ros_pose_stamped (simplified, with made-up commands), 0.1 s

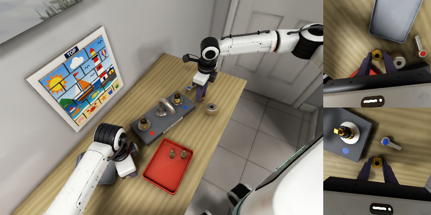R 537 -124 21, 0 0 -100, 40 -92 0, 36. L 420 302 20, 0 0 -100, 99 -11 0, 37. Base. Camera 174 281 660, 52 -28 -81, -54 -84 -6
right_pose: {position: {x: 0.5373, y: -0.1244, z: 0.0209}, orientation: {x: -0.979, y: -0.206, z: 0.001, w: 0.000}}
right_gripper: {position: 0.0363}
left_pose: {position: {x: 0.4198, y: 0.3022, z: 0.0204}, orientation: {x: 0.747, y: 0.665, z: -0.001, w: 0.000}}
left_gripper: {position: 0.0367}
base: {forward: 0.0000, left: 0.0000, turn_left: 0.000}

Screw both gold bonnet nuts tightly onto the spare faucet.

right_pose: {position: {x: 0.5373, y: -0.1244, z: 0.0239}, orientation: {x: -0.979, y: -0.205, z: 0.001, w: 0.001}}
right_gripper: {position: 0.0008}
left_pose: {position: {x: 0.4198, y: 0.3023, z: 0.0254}, orientation: {x: 0.747, y: 0.665, z: -0.001, w: 0.000}}
left_gripper: {position: 0.0000}
base: {forward: 0.0001, left: 0.0001, turn_left: 0.000}
